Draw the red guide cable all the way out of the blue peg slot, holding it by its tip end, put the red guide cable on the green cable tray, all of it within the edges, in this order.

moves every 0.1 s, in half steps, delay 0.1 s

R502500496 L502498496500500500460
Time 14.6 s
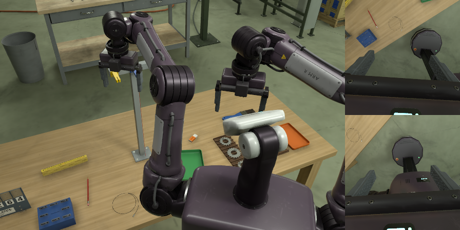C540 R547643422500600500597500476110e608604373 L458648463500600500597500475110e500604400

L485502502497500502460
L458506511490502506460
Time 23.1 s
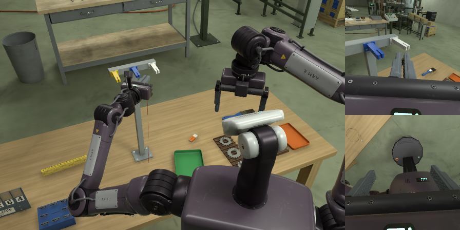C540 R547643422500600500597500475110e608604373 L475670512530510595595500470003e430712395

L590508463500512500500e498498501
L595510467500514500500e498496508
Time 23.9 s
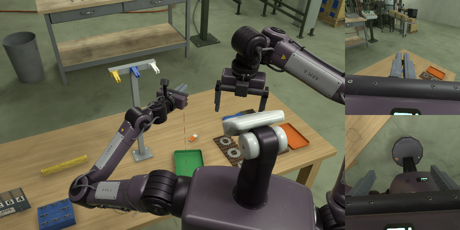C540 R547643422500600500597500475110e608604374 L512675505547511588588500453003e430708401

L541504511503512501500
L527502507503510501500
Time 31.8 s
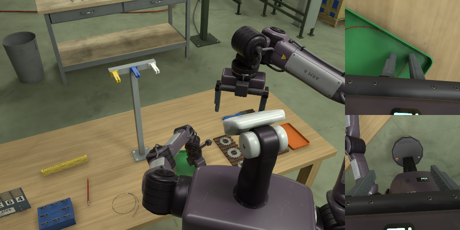C540 R547643422500600500597500475110e608604373 L531808510518598510547500412024e488714440

L498434489501500497500
L499420482502500496500
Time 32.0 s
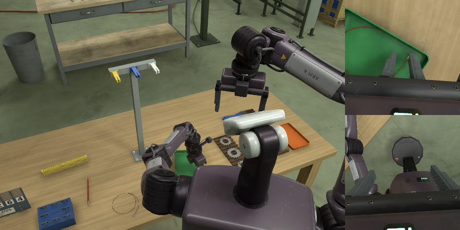C540 R547643422500600500597500475110e608604373 L531802510519598510547500412024e484713440

L498414473502500496500
L498414466502500492500
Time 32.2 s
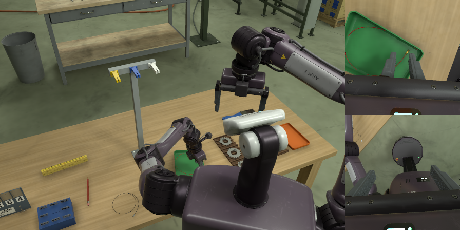C540 R547643422500600500597500475110e608604373 L530793508520597511547501412024e477713439

L497418460504500491500
L497430455506500490500e440488482
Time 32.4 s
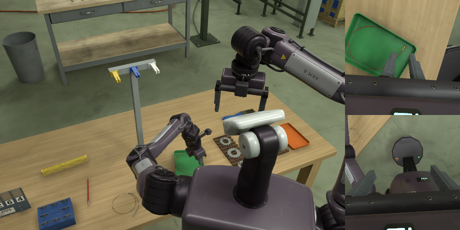C540 R547643422500600500597500475110e608604373 L530784504523596513548500412024e471712437

L496442458506500490500e442476485
L498458466502500492500e457478490
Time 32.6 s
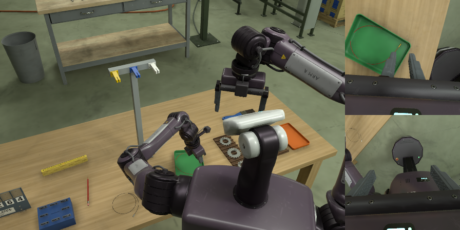C540 R547643422500600500597500475110e608604373 L529777500527595516548501412024e463711435

L500474477501502495500e474484495
L502488487
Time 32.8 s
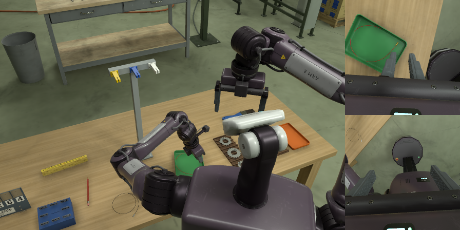C540 R547643422500600500597500476110e608604373 L529773496529594517548501412024e458709433

L503496494499500498500
hold
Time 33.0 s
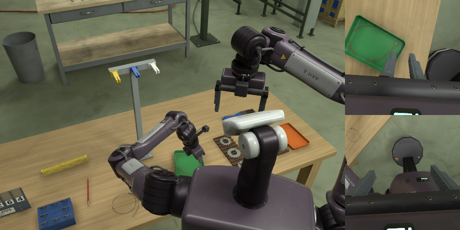C540 R547643422500600500597500476110e608604373 L529772496530594517547501412024e456708433

hold
hold
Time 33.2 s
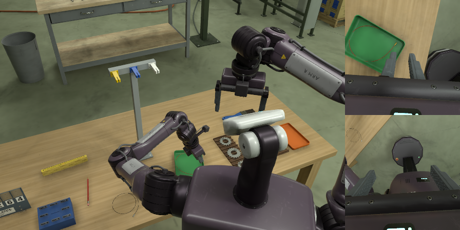C540 R547643422500600500597500475110e608604373 L529772496530594516547500412024e456708433

hold
L499498498
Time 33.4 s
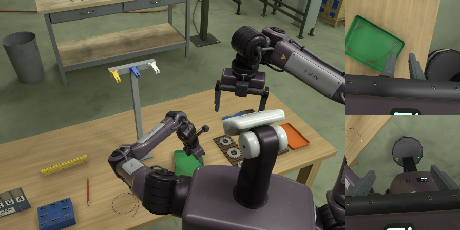C540 R547643422500600500597500475110e608604373 L529772496530594516547500412024e456708433

hold
hold
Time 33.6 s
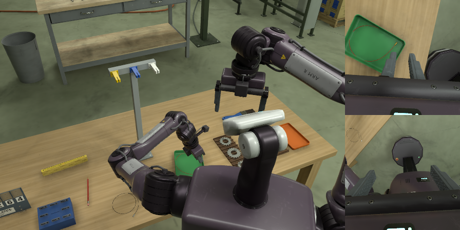C540 R547643422500600500597500475110e608604373 L529772496530594516547500412024e456708433

hold
hold
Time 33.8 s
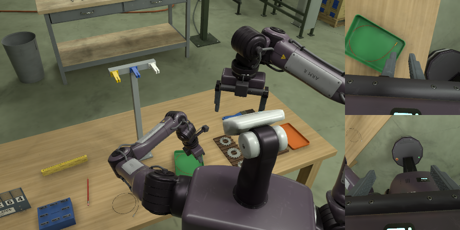C540 R547643422500600500597500475110e608604373 L529772496530594516547500412024e456708433

L501498497
hold
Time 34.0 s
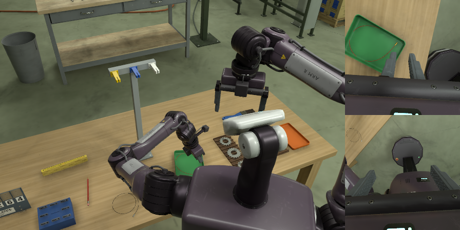C540 R547643422500600500597500475110e608604373 L529772496530594516547500412024e456708433

hold
hold
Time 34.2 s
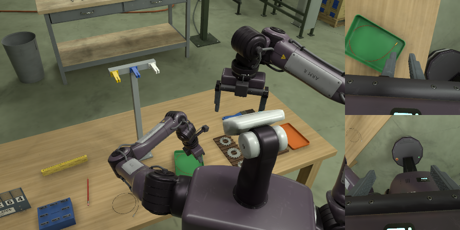C540 R547643422500600500597500475110e608604373 L529772496530594516547500412024e456708433

hold
hold
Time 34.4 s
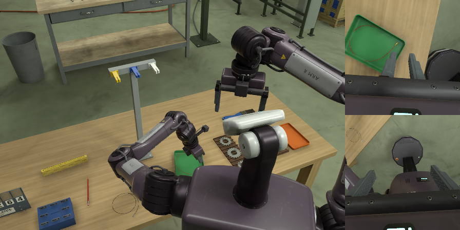C540 R547643422500600500597500475110e608604373 L529772496530594516547500412024e456708433

hold
hold
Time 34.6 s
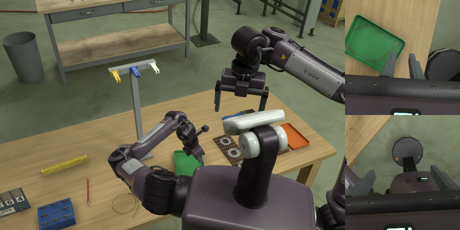C540 R547643422500600500597500475110e608604373 L529772496530594516547500412024e456708433

hold
hold
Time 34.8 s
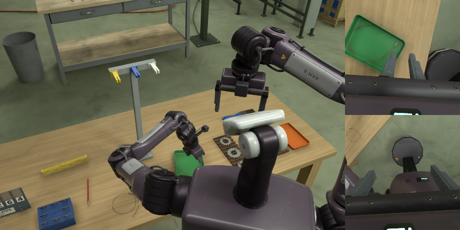C540 R547643422500600500597500475110e608604373 L529772496530594516547500412024e456708433

hold
hold
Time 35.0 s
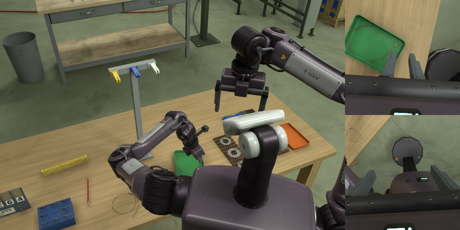C540 R547643422500600500597500475110e608604373 L529772496530594516547500412024e456708433

hold
hold
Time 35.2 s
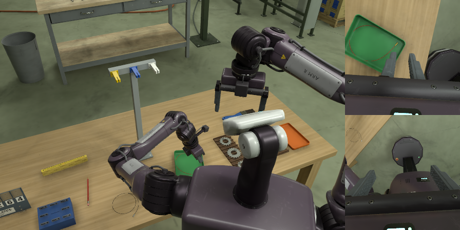C540 R547643422500600500597500475110e608604373 L529772496530594516547500412024e456708433

hold
hold
